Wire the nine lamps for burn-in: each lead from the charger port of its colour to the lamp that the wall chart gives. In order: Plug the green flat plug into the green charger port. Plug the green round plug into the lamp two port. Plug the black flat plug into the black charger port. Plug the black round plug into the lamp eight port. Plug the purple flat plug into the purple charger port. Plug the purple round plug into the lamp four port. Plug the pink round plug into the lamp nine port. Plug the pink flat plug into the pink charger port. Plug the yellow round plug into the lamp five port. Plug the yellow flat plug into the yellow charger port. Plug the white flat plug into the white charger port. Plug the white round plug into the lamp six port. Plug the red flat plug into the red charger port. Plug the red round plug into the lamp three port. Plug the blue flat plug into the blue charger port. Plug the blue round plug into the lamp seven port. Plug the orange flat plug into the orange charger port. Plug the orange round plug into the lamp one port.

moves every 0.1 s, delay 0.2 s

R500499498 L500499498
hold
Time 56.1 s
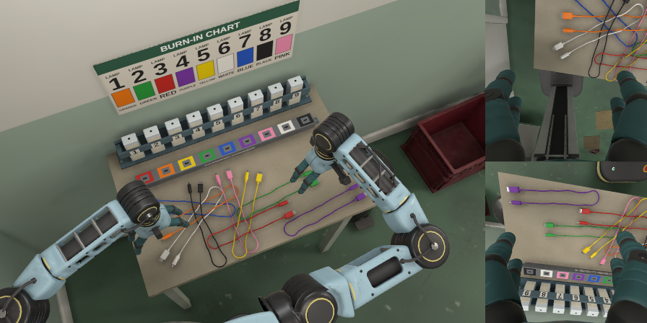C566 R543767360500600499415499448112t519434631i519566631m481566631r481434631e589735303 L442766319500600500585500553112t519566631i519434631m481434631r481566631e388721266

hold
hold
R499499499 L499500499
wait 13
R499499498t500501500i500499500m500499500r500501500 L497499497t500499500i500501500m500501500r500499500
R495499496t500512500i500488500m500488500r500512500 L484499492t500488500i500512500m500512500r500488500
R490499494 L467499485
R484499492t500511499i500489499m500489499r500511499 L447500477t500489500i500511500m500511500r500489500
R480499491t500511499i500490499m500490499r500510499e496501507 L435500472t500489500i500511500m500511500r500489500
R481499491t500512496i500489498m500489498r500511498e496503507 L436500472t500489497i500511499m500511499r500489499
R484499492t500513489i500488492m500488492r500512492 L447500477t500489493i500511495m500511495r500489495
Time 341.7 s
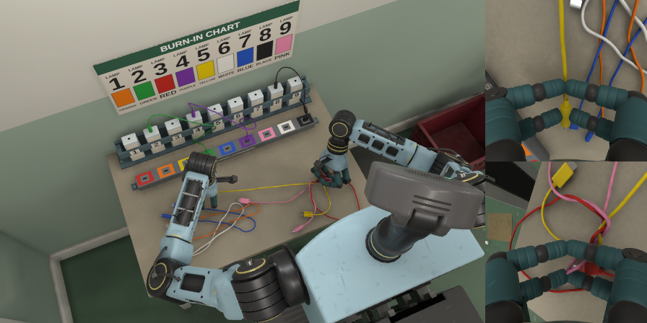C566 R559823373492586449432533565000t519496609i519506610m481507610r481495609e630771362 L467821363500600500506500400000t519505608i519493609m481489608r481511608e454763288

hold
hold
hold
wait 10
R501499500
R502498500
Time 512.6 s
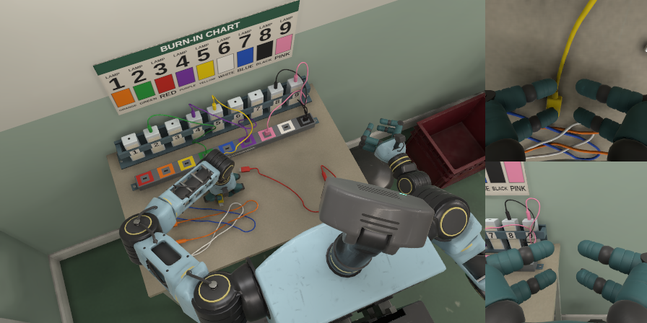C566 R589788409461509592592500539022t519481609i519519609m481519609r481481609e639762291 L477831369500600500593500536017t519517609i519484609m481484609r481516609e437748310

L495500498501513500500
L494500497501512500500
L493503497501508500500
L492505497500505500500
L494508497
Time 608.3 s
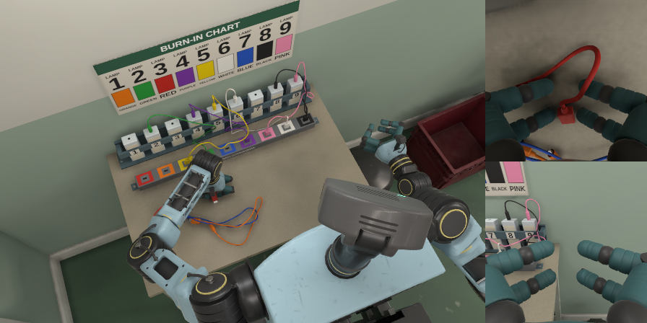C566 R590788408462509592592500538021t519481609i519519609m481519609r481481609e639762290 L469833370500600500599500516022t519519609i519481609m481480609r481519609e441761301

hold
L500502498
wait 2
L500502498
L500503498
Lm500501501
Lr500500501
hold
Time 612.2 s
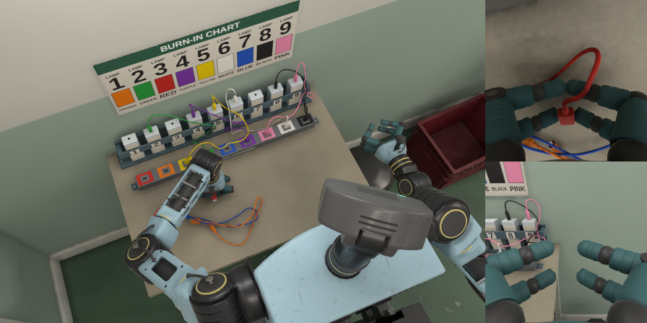C566 R589788408462509592592500538021t519481609i519519609m481519609r481481609e639762290 L469830369500600500599500516000t519507608i519492608m481486609r481516609e440760300

L481457507526507498500t500488490i500517484m500519483r500480483
L473456509533509497500t500488489i500517482m500521480r500479480
L467461512538509496500t500492493i500513488m500517486r500483486
L463466514539508496500t500496496i500508493m500513491r500487491
L459472514539505496500t500499498i500504496m500509494r500491494
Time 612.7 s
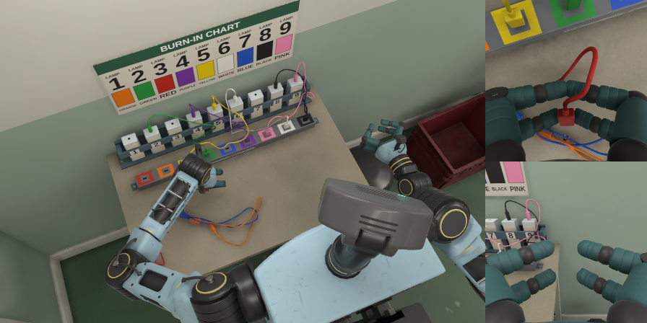C566 R589788408462509592592500538021t519481609i519519609m481519609r481481609e639762290 L462815373503596528600495508000t519505606i519495605m481488607r481514607e431755290

L456477514538501497500t500502500i500499499m500504497r500496497e485479453
L453480512536496499500t500505502i500494502m500501500r500500499
L452483510534492501500m500501500r500499500
L454488507530488503500t500502501i500497501m500502499r500498499
L455492505526485506500t500494495i500509493m500512491r500488492
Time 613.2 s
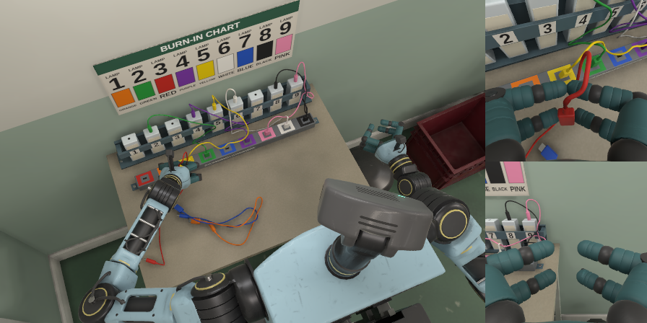C566 R589788408462509592592500538021t519481609i519519609m481519609r481481609e639761290 L445804380506569572599490501001t519509607i519492606m481486608r481516608e423748270

L455497503522481508500t500487490i500517485m500519483r500480484
L452502501518477510500t500487489i500518483m500521480r500479480
L451508499514476510500t500492494i500512490m500518484r500481484e552559489
L452514498510478509500t500495497i500507494m500515488r500485488
L460517497506483507500t500499499i500503498m500511492r500489492
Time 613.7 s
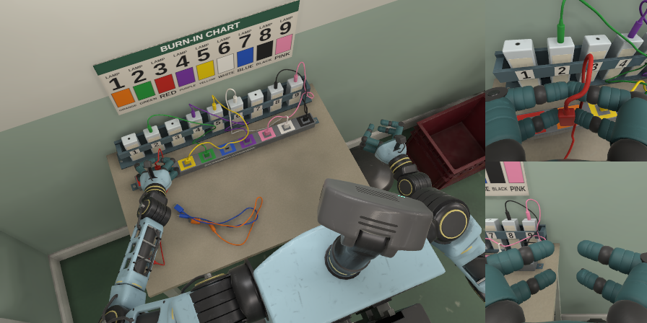C566 R589788408462509592592500538021t519481609i519519609m481519609r481481609e639761290 L426801383483542589598495521000t519505604i519496603m481488607r481514608e430757260

L471516497t500501501i500499501m500507496r500493496
L483512497t500504502i500495503m500502499r500498499
Lt500505503i500493504m500500499r500499500
Lt500503502i500496503m500502499r500498499
Lt500495496i500507494m500512491r500488491
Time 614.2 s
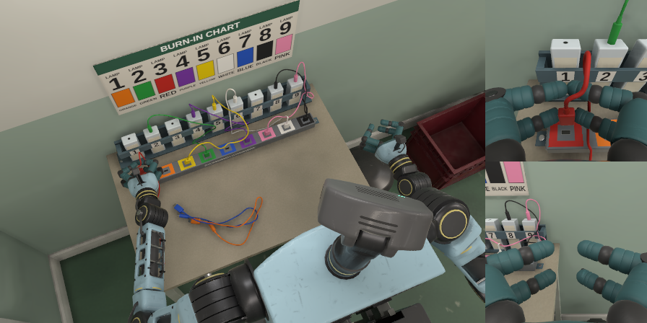C566 R589788408462509592592500538021t519481609i519519609m481519609r481481609e639762290 L413806383465534587593500537000t519509606i519493605m481486608r481515609e443771260

Lt500488489i500517484m500519483r500481483
Lt500487488i500518482m500521480r500479480
Lt500491493i500512489m500519482r500480482
Lt500495496i500508494m500516487r500484487
Lt500498499i500504498m500512491r500487491
Lt500501501i500500501m500508495r500491495
Lt500504502i500495503m500504498r500496498
Lt500505503i500492504m500500501r500499500
Lm500501500
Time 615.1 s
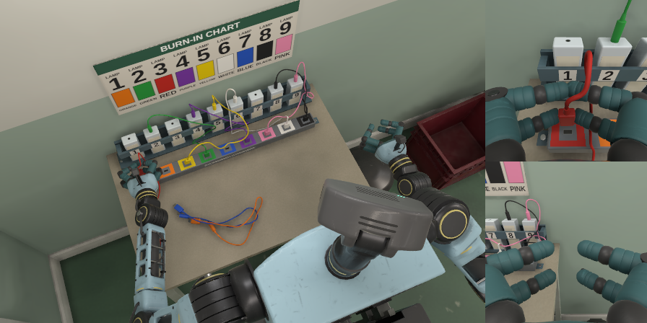C566 R589788408462509592592500538021t519481609i519519609m481519609r481481609e639762290 L412806382464534587593500538000t519507605i519495603m481487608r481514608e444772261

Lt500497499i500503498m500508495r500492495
Lt500489492i500514488m500517486r500483486
L500500500t500486488i500519482m500521480r500479480
L500501500t500491493i500513489m500519482r500481483
L500502500t500495497i500507495m500515487r500485488
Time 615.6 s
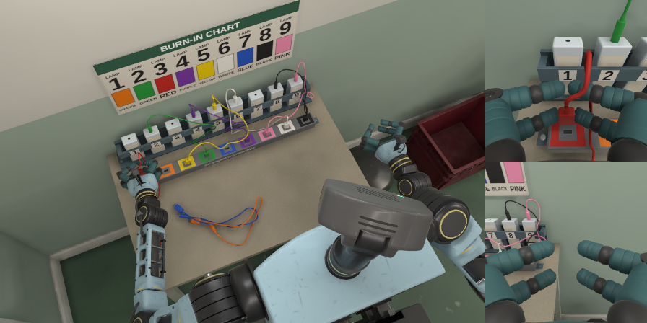C566 R589788408462509592592500538021t519481609i519519609m481519609r481481609e639762290 L412806382464534587593500538000t519507605i519494604m481487608r481514608e444772261

L500502499t500499500i500503499m500511492r500489492
Lt500502501i500499501m500507495r500493495
L500501499t500504503i500495504m500502499r500498499
Lt500505503i500493504m500500499r500499500
Lt500503502i500496503m500502499r500498499
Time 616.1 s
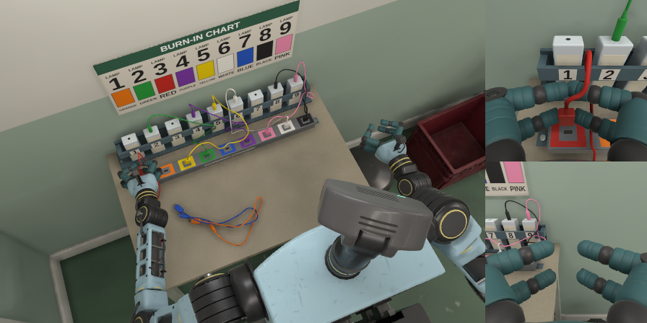C566 R589788408462509592592500538021t519481609i519519609m481519609r481481609e639762290 L412807383464534587593500538000t519507605i519495603m481487608r481514608e444772261

Lt500495496i500506495m500511492r500489492
Lt500488490i500515486m500518485r500482485
Lt500488491i500516486m500519484r500481484
Lt500494496i500510493m500517486r500483487
Lt500497499i500505498m500513491r500487491
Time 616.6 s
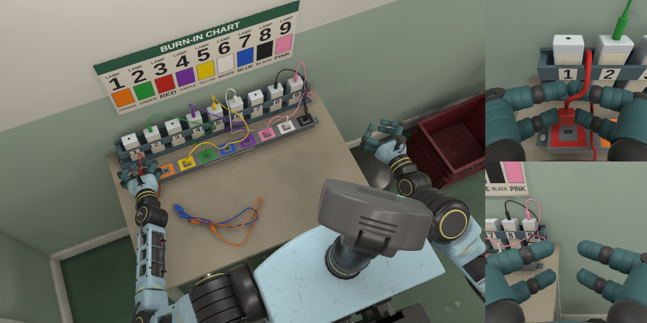C566 R589788408462509592592500538021t519481609i519519609m481519609r481481609e639762290 L412807383464534587593500538000t519506604i519495603m481487608r481514608e444772261

Lt500500501i500501500m500509494r500492494
Lt500503502i500496503m500504498r500496498
Lt500505503i500493504m500501500r500500501
Lr500499500
Lt500498498i500502498m500507495r500493495
Lt500491493i500512490m500514488r500485488
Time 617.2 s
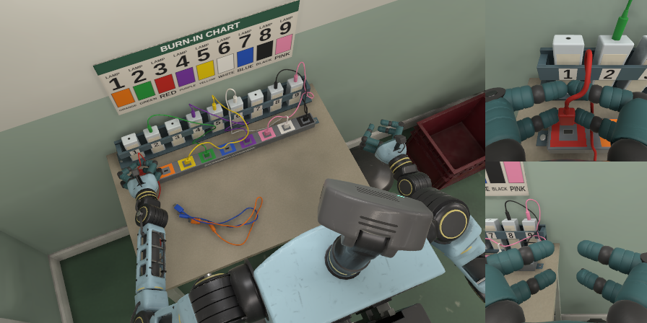C566 R589788408462509592592500538021t519481609i519519609m481519609r481481609e639762290 L412807383464534587593500538000t519509607i519492605m481486609r481515609e444772261

Lt500487490i500517485m500519483r500480483
Lt500492494i500512490m500517485r500482485
Lt500496498i500506496m500513490r500486490
Lt500499500i500502500m500509494r500491494
Lt500502502i500498502m500505497r500495497
Lt500505503i500493504m500501500r500500499
Lm500501500r500499500
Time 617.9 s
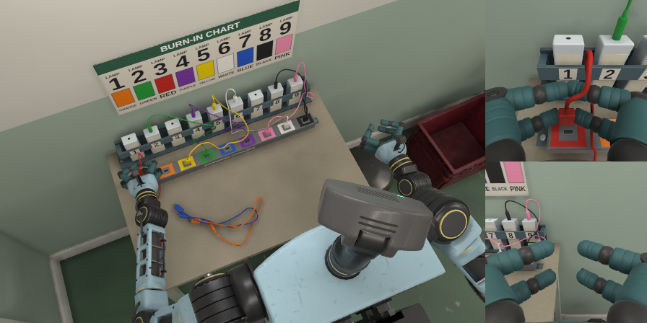C566 R589788408462509592592500538021t519481609i519519609m481519609r481481609e639762290 L412807383464534587593500538000t519506606i519495604m481487608r481514608e444772261

Lt500501500i500498501m500503498r500497498
Lt500494495i500509494m500511492r500489492
Lt500488490i500516486m500517485r500482485
Lt500489491i500516486m500518484r500481484
Lt500494496i500509493m500515488r500484488
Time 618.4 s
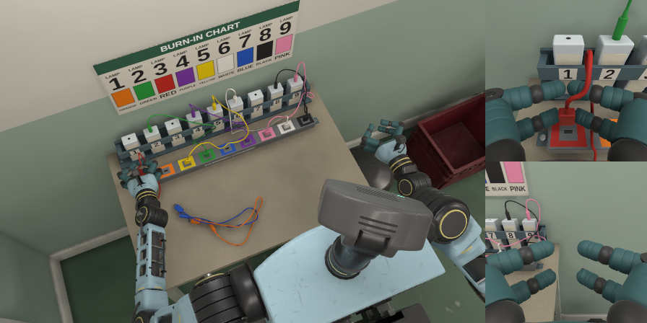C566 R589788408462509592592500538021t519481609i519519609m481519609r481481609e639762290 L412807383464534587593500538000t519507605i519494604m481487608r481515608e444772261

Lt500498499i500504497m500511492r500489492
L501500499t500501501i500500501m500507496r500493496
Lt500504503i500496503m500502499r500498499
L501501499t500504503i500494504m500501500r500499500
L500501499t500503502m500501500r500499500
L500502499t500497498i500503498m500507495r500493496
Lt500490492i500513489m500516487r500484488
Lt500486487i500519480m500521479r500478479
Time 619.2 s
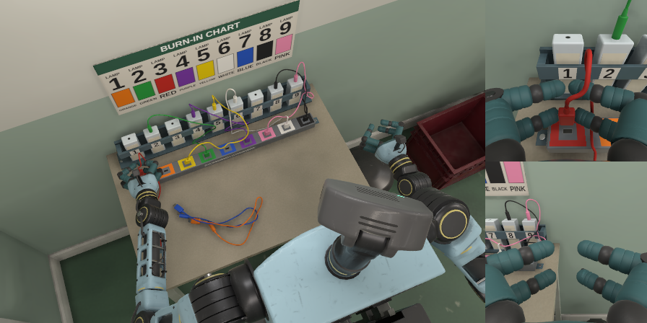C566 R589788408462509592592500538021t519481609i519519609m481519609r481481609e639762290 L412808383464534587593500538003t519510608i519491607m481486609r481516609e445772261

Lt500490492i500515486m500520481r500479481
Lt500494496i500509492m500517486r500483486
Lt500497498i500505496m500513490r500487490
Lt500501500i500501499m500509494r500491494
Lt500503502i500497502m500504497r500496497
Lt500506503i500493504m500500501r500500499
Lm500501500r500499500
Lt500499500i500500501m500505497r500495497
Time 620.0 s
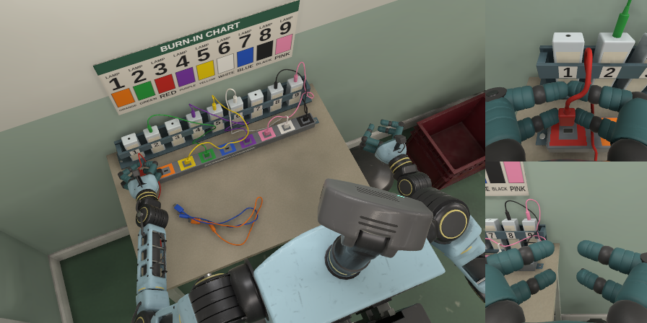C566 R589788408462509592592500538021t519481609i519519609m481519609r481481609e639762290 L412808383464534587593500538000t519507605i519494604m481487608r481515608e445773261

Lt500491494i500512492m500514489r500485490
Lt500486488i500519482m500521480r500479481
Lt500488490i500516484m500521480r500479480
Lt500493495i500510491m500517485r500482485
Lt500497498i500505496m500514489r500486489
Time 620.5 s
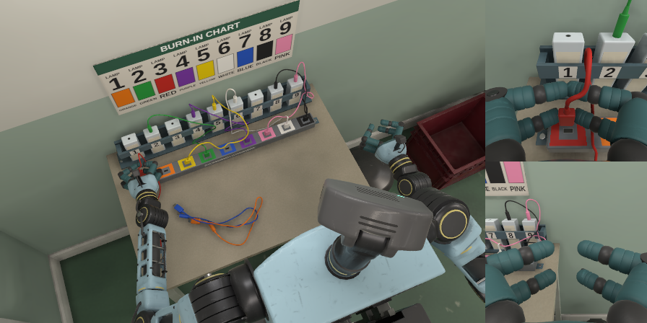C566 R589788408462509592592500538021t519481609i519519609m481519609r481481609e639762290 L412808383464534587593500538000t519506604i519496603m481487608r481514608e445773261

Lt500499500i500501499m500510493r500490493
Lt500503502i500497502m500505497r500495497
Lt500505504i500493504m500501500r500499500
Lt500505503m500500499r500499500
Lt500499500i500500501m500505497r500495497
Lt500492493i500511491m500514489r500485489
Lt500486488i500519482m500521481r500479480
